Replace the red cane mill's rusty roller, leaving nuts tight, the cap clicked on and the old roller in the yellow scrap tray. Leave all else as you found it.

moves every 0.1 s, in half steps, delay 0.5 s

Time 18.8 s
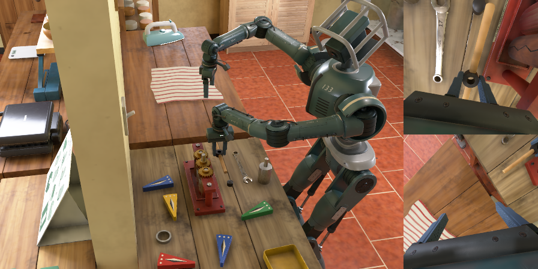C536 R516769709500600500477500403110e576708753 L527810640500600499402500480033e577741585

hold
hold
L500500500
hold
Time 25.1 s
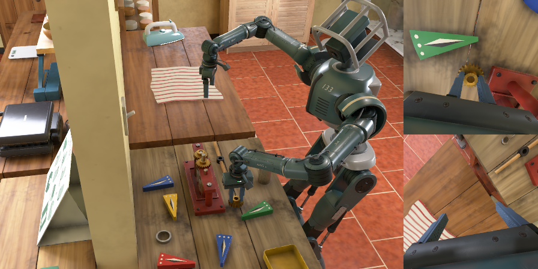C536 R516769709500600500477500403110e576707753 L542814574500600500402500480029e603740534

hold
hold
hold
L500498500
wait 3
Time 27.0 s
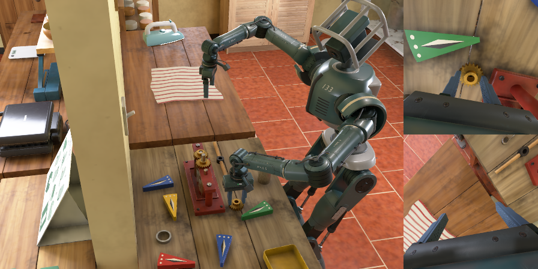C536 R516769709500600500477500403110e576708753 L542815573500600500402500480044e603742534

L449422541
L444426545
L444430545
L444436545
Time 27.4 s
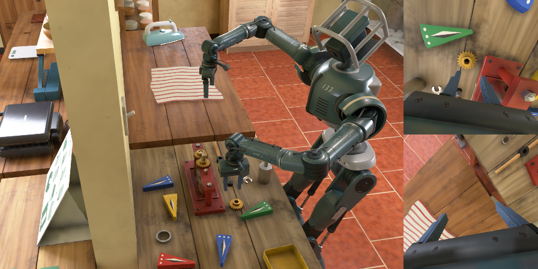C536 R516769709500600500477500403110e576707753 L537798578500600500402500480044e600736536

L444446545
L446472545
L447504542
L460536531
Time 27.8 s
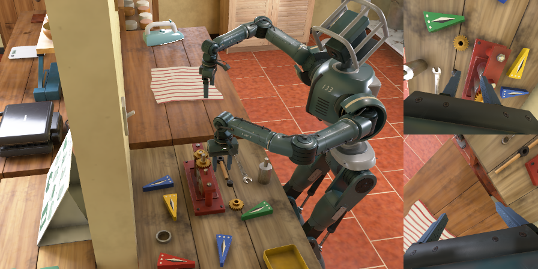C536 R516769709500600500477500403110e576708753 L526782587500600500402500480044e591729546

L476560517
L489562504
L496548501e498518501
L500528500
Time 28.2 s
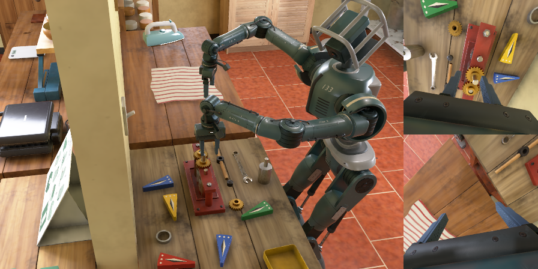C536 R516769709500600500477500403110e576708753 L514773597500600500402500480044e582724562

hold
hold
L500498500500500500460
L500500500500500500460
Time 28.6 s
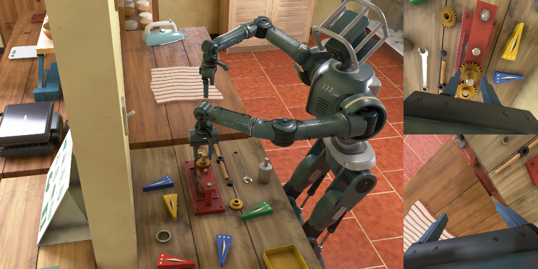C536 R516769709500600500477500403110e576708753 L509784600500600500402500480044e578729572

L500500500500500500460
L500500500500500500465
hold
hold
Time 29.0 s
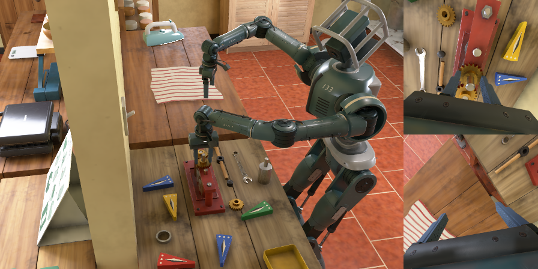C536 R516769709500600500477500403110e576708753 L509786600500600500402500480044e578730571

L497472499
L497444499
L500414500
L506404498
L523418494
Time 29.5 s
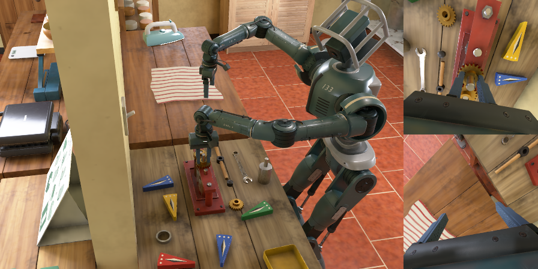C536 R516769709500600500477500403110e576708753 L509786600500600500402500480029e578730571

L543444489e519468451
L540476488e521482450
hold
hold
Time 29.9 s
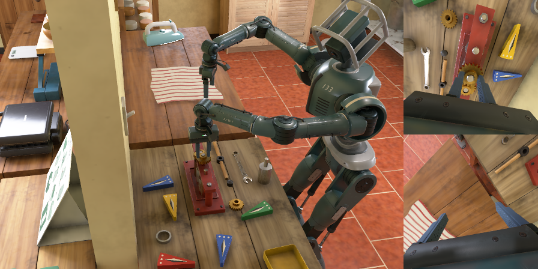C536 R516769709500600500477500403110e576708753 L509776600500600500402500480030e578726571

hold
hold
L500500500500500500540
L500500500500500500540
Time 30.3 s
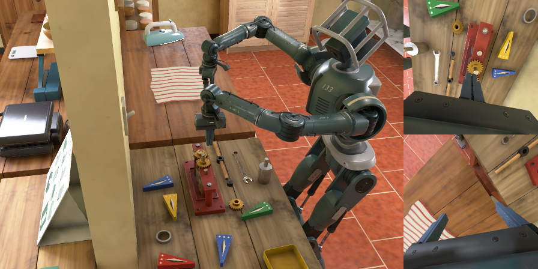C536 R516769709500600500477500403110e576707753 L516763598499600500402499480000e582719564

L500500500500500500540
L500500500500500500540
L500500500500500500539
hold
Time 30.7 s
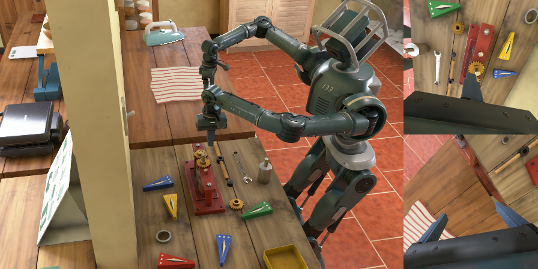C536 R516769709500600500477500403110e576707753 L516763598500600500402500480000e582719563

hold
hold
hold
hold
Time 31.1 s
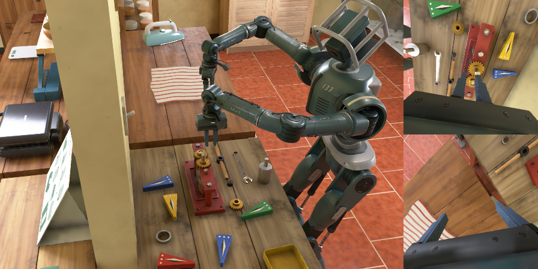C536 R516769709500600500477500403110e576707753 L516763598500600500402500480024e582719563

hold
hold
hold
hold
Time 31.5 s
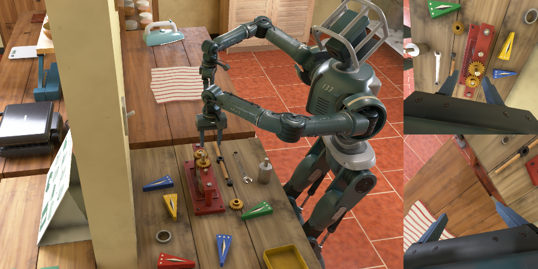C536 R516769709500600500477500403110e576707753 L516763598500600500402500480054e582719563

L492518503500500500490
L482538504
L475560507
L470570506
L477570506
L487562505
L494548502
L498532501
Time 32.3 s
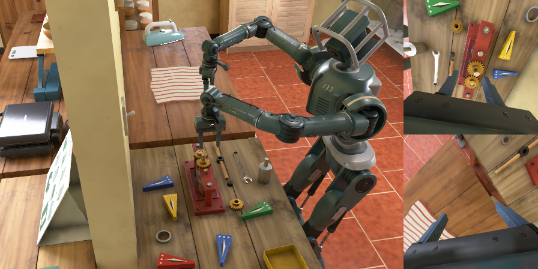C536 R516769709500600500477500403110e576707753 L515767599500600500402500480054e581721565

L498516501500500500500
L500504500
hold
L500500500500500500460
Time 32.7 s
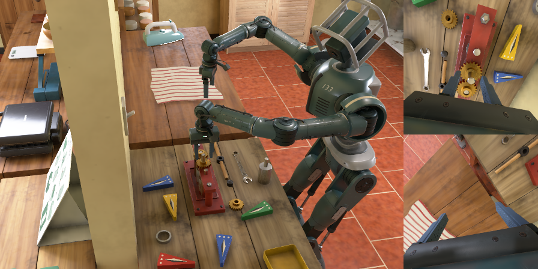C536 R516769709500600500477500403110e576707753 L510782600500600500402500480044e579729571

L500500500500500500460
L500500500500500500460
hold
hold
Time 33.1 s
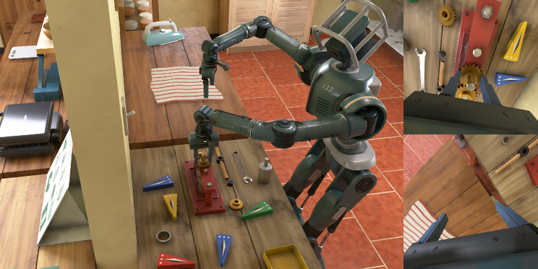C536 R516769709500600500477500403110e576707753 L509786600500600500402500480044e578731571

hold
hold
hold
L500472500
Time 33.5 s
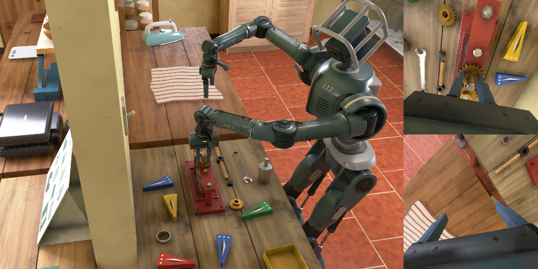C536 R516769709500600500477500403110e576707753 L509786600500600500402500480029e579731571

L500444500e502468499
L500414500e499450504
L506404498
L521414495
L542440487
L557478482
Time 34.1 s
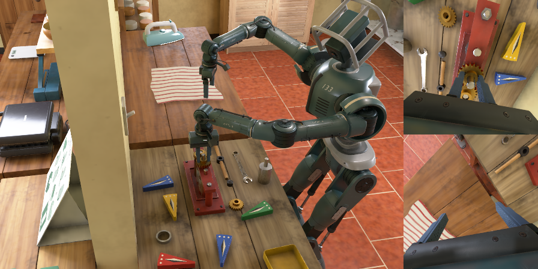C536 R516769709500600500477500403110e576707753 L509783600500600500402500480029e578730571

L562516483
L559556486e530522434
L552582486
L548594487
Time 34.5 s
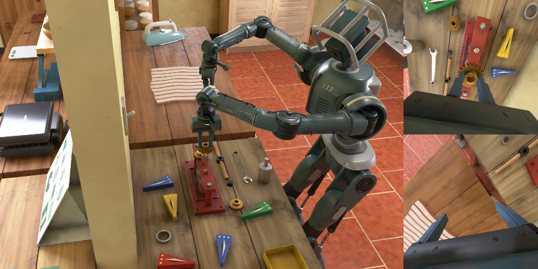C536 R516769709500600500477500403110e576707753 L513765600500600500402500480029e579721569

L547594488
L547592488
L545592488
L537592491e520536478
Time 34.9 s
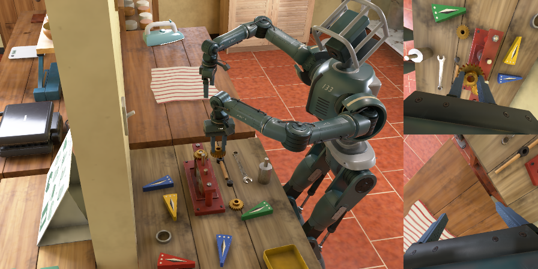C536 R516769709500600500477500403110e576707753 L525771596500600500402500480029e586722555

L529592492
L517582494
L506570500
L500550500
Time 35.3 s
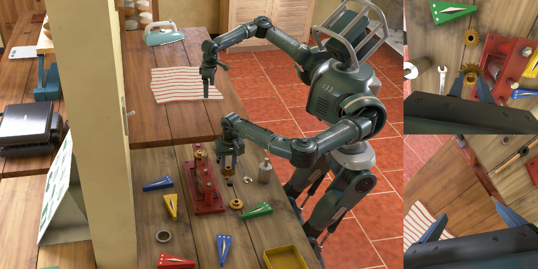C536 R516769709500600500477500403110e576707753 L535792593500600500402500480029e591732545

L500530500
L500512500
hold
hold
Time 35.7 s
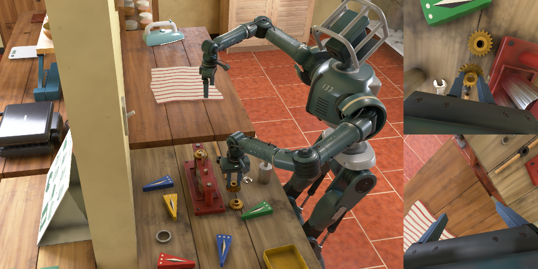C536 R516769709500600500477500403110e576707753 L540811591500600500402500480029e595740542

L500498500
hold
hold
hold
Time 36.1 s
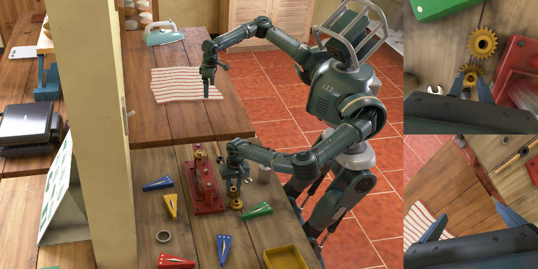C536 R516769709500600500477500403110e576707753 L540817592500600500402500480029e595744543

L500500500500500500516
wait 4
L498480501
L496452501
L491424505
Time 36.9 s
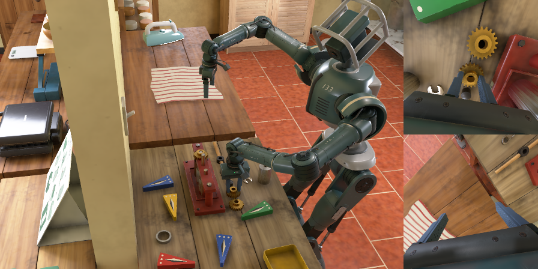C536 R516769709500600500477500403110e576707753 L540816592500600500402500480038e595744543

L487408511
L471402521
L457406528e471454533
L450408532e463452547
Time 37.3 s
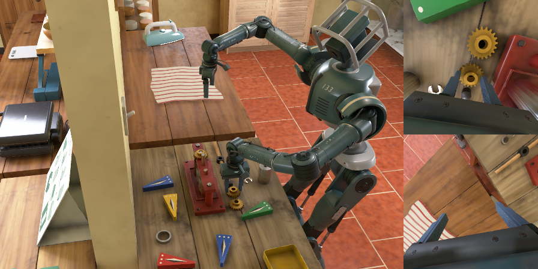C536 R516769709500600500477500403110e576707753 L540815592500600500402500480045e595744543

L449408535e467452552
L445422536
L441444538
L433474545
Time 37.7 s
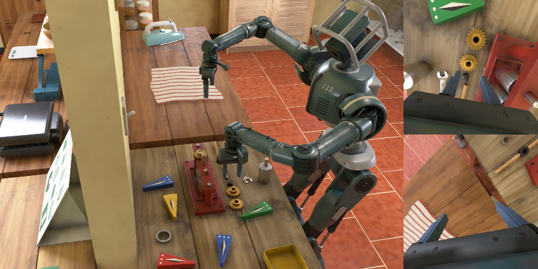C536 R516769709500600500477500403110e576707753 L537797594500600500402500480045e592736544

L422496551
L431528545
L447554536
L469560520
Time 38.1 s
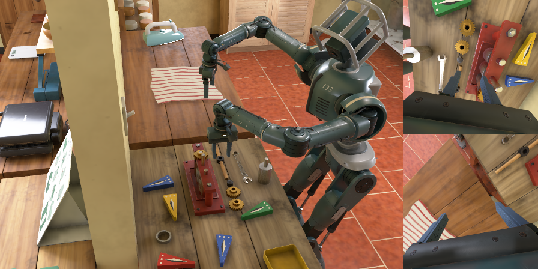C536 R516769709500600500477500403110e576707753 L526777601500600500402500480045e585726556

L487550507
L496530499
L499514498
hold
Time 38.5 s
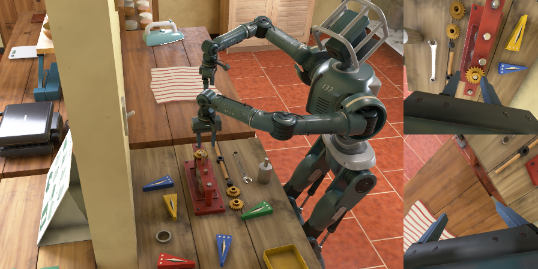C536 R516769709500600500477500403110e576707753 L511776612501600500402501480045e577726578

L500500500500500500460
L500500500500500500460
L500500500500500500460
L499500498500500500466
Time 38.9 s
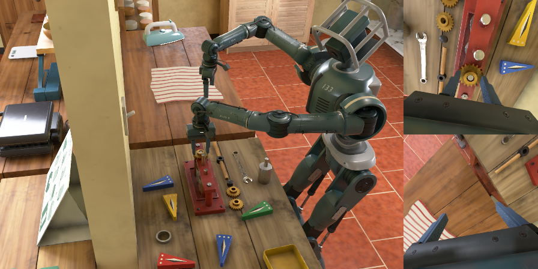C536 R516769709500600500477500403110e576707753 L507786614501600500402501480045e576731586

hold
hold
L499472498
L499442498
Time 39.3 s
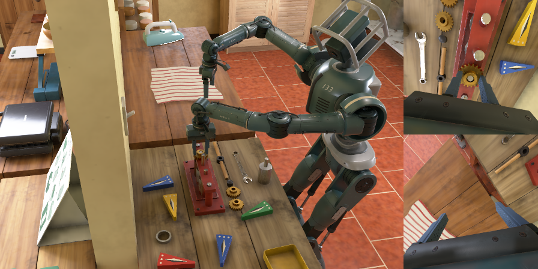C536 R516769709500600500477500403110e576707753 L507786614500600500402500480034e576731586

L505420496
L516416492e508452469
L538438482
L560472472500500500500
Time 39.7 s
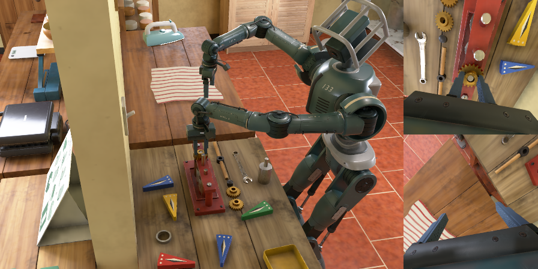C536 R516769709500600500477500403110e576707753 L507786614501600500402501480029e576731586

L571518467
L573550466
L573568468
L573574468e539530423
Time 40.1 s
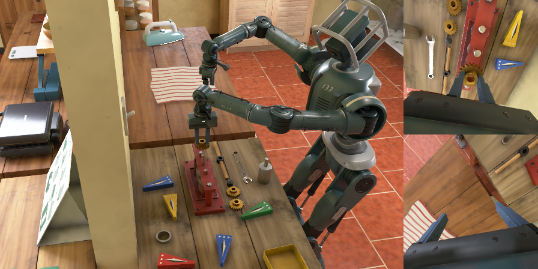C536 R516769709500600500477500403110e576707753 L509770613500600500402500481029e576724583

L575576467
L573572468
L573572466
L575574465
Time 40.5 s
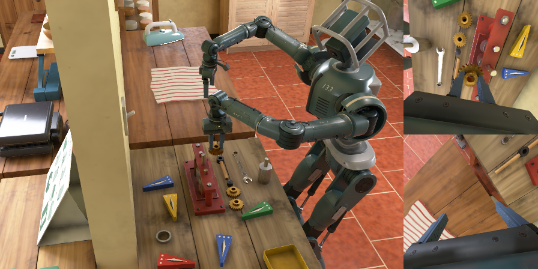C536 R516769709500600500477500403110e576707753 L524775606500600500402499480029e582725562

L575572465502500499500
L572570468
L558568473
L540562482
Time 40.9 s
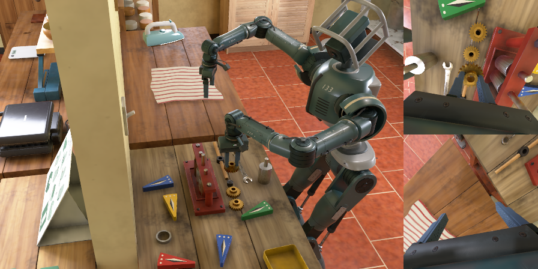C536 R516769709500600500477500403110e576708753 L540792598500600500402500480029e591732546

L522546490e513516493
L508530497e501506502
L500514500
hold
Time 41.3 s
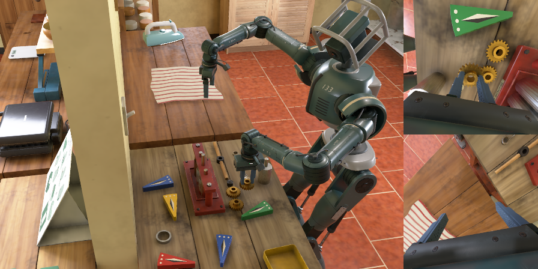C536 R516769709500600500477500403110e576708753 L555808591500600500402500480029e601740535

hold
L500500500
hold
hold
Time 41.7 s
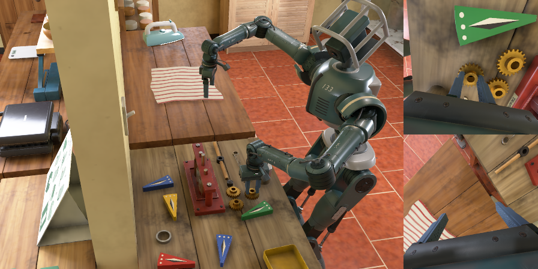C536 R516769709500600500477500403110e576707753 L559816589500600500402500480029e605743533

hold
L500498500
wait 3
L500498500500500500515
L500500500
hold
hold
R500500500500500500460
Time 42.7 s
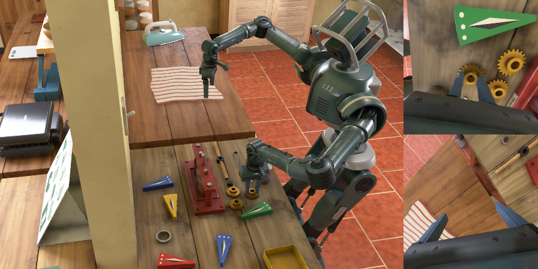C536 R516769709500600500477500403110e576707753 L559816589500600500402500480029e605743533

R498502488500522500460 L500486500500502500500
R495506468500556500460 L497464499500506500500
R492508454500578500460 L482446491500524500500
R493508451500586500460e479486465 L460440482500550500484
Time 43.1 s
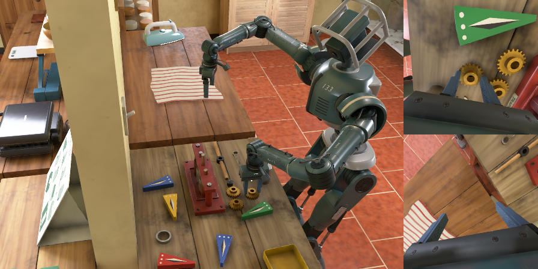C536 R516769709500600500477500403110e576707753 L559816589500600500402500480044e605743533

R492508452500588500460e480484462 L439440473500570500500
R491508450498588501460e480486462 L427442466499580498500
R493508450498588501466 L422444464497582499500
R493508450500588500500 L420444465498582501500
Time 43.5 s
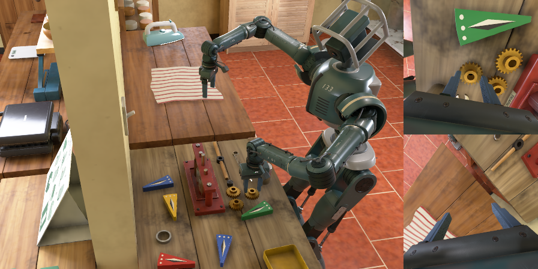C536 R515769706500600500459500409089e574707751 L559813589500600500402500482044e605742532

R492508452500588500500 L417446463500584500500
R492508452498588501500 L415452462500586500500
R492508452498588501500e481506464 L419458463500580500500
R493510451500588500500 L427466466498572501500
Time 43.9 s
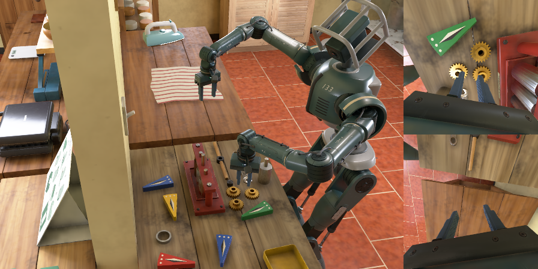C536 R514771695500600500412500452053e570704743 L547800584500600500404500528028e602735534

R493508451500588500500 L440472474498558501500
R493508450500588500500 L459482480500540500500
R491508450500588500500 L479492488500522500500
R491508450500590500500e487506456 L492498494
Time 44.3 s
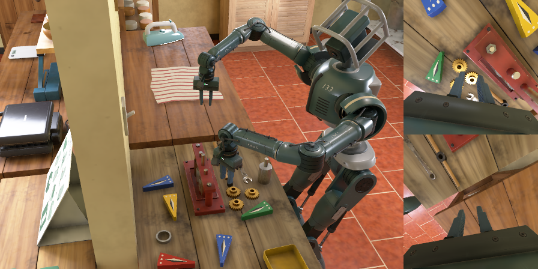C536 R512773685500600500401500516028e566703734 L529788576500600501439500579028e595731540

R492508452498588501500e488508460
R493508451498588501500
R493508451500588500500
R493508450500590500500 L500500500
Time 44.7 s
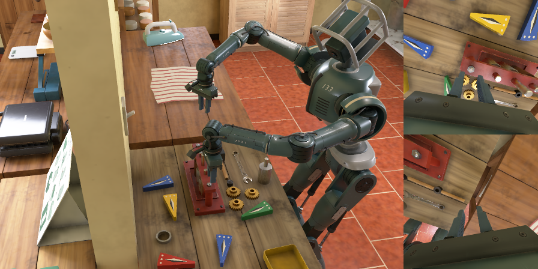C536 R510775674500600500431500573028e562703725 L517782570501600501477500597028e588729549

R491508450500588500500e492514452
R492508452500588500500e492518454
R493510451500588500500
R493510451500588500500
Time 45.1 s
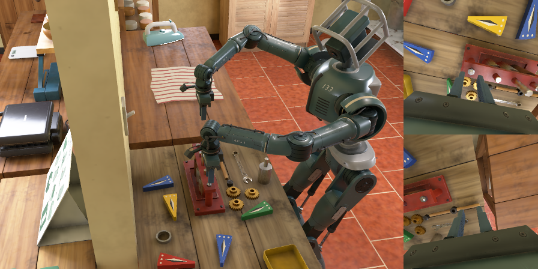C536 R508777664500600500490500600028e559704716 L516782570500600500480500598028e588729550

R492508452500588500500e497520450
R492508452500588500500e500524451
R493510451500588500500e503524448
R493508451500588500500
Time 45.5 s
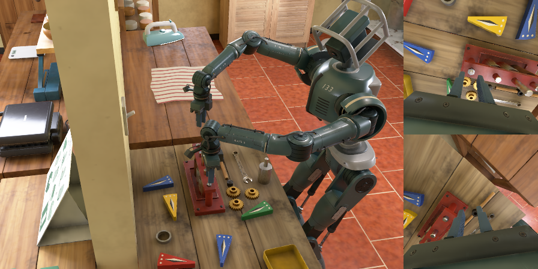C536 R507778653500600500553500585028e558706705 L516782570500600500480500598028e588729550

R493506456500580500500
R493506462500568500500
R496504476500546500500
R499502490
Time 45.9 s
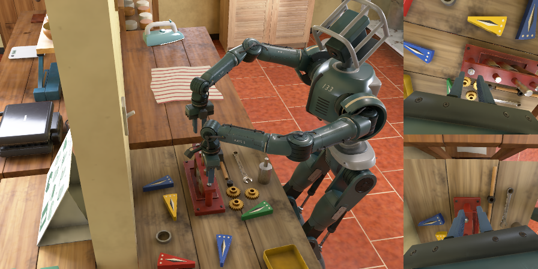C536 R505780642501600500594499534028e557710693 L516782570500600500480500598028e588729550

hold
hold
hold
R501518497499504503500 L498518501500502500500e499502503
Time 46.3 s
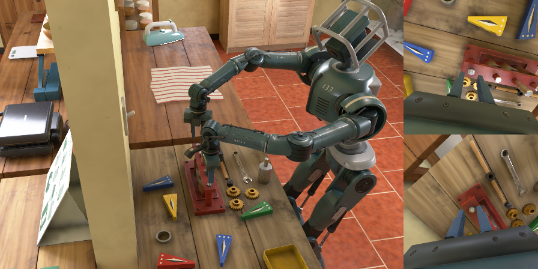C536 R503782633501600500597499476028e559716681 L516782570500600500480500598028e588729550

R501536496499508503500 L497536503500504500500e497510503
R501540497 L497538503
R502530499 L498530501
R502516499 L499514498
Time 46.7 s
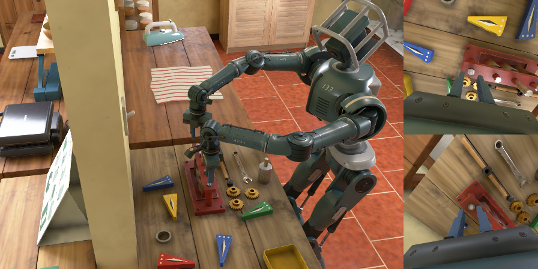C536 R503782631501600500595499468028e559717680 L516782570500600500480500598028e588729550

L500504500
hold
R500500500500500500472 L500500500500500500472
hold
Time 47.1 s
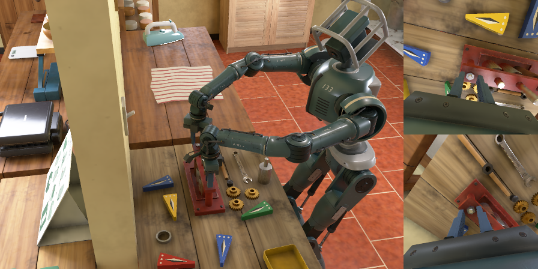C536 R503788631500600500594500465028e559719680 L515788570500600500482500598028e587730551

hold
hold
hold
hold
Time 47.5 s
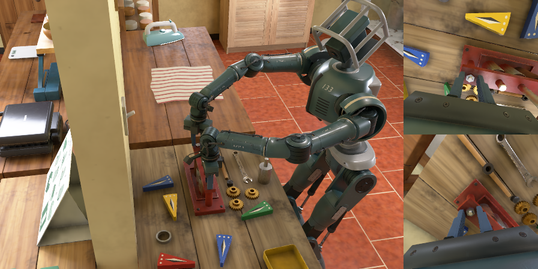C536 R504790631500600500594500465028e559720680 L515790570500600500482500598028e587732551

R500500500500456500500 L501500502501458502500
R500500500502412499500 L501500502499414503500
R500500500502394499500 L501500502501394502500e501496497
R500500500500394500500 L501500502500394500500
R498500501500394500500 L501500502500394500500
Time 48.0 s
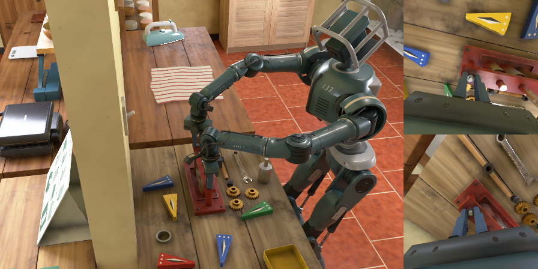C536 R504790631500600500594500465017e559720680 L515790570500600500482500598016e587731551

R498500501500392500500 L501500502501392502500
R498500501500394500500 L499500503501394502500e502494499
R498500501501392502500 L499500503501394502500
R498500501499394503500 L499500503501396502500
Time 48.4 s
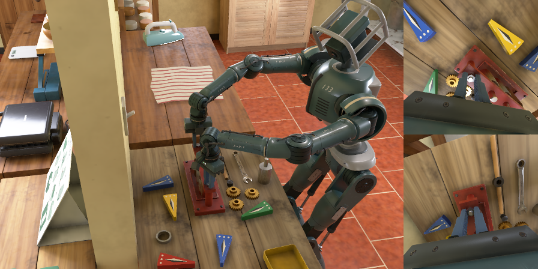C536 R504790631500600500597500525016e559722680 L515790570500600500430500571016e588731550

R498500501500392500500 L499500503501394502500
R497500499500392500500 L499500503501394502500
R497500499500392500500 L499500503501394502500e500496500
R497500499498392501500 L499500503501394502500
